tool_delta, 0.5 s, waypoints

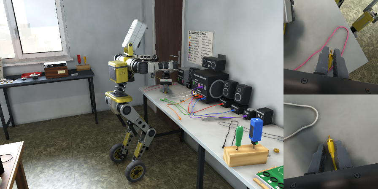R 204 682 2037, -12 82 -56, -98 0 21, 23. L 90 576 2216, -19 82 -54, -94 0 33, 11. Base. Camera 698, -1 33 95, 100 4 0

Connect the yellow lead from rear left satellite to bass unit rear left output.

R506499485498500502477 L505497491503500496489 B500500500
